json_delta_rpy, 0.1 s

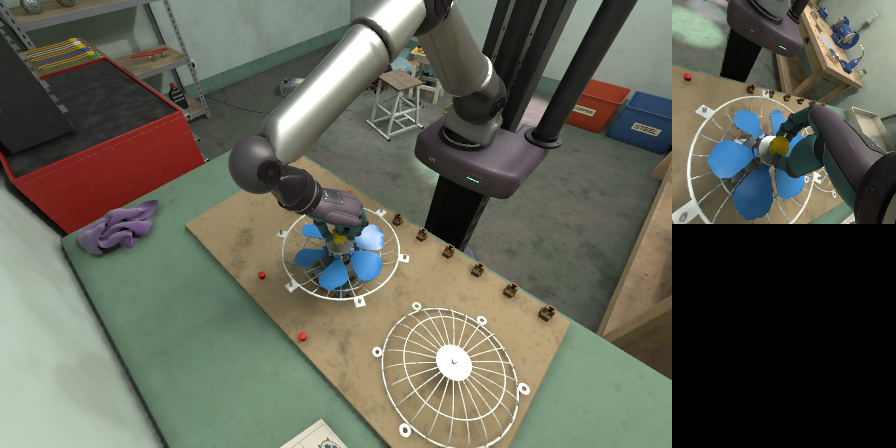R 534 -6 165, -1 -1 -100, -86 50 1, 23, tips 15 27 124, 24 65 125, 6 65 125, -10 42 56, -22 41 51. Base. Camera 795 263 626, -45 -48 -76, -70 71 -3

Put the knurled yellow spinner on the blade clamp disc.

{"arm": {"rotation": {"roll": -0.2, "pitch": -0.1, "yaw": -4.5}, "grip": 0.09}}
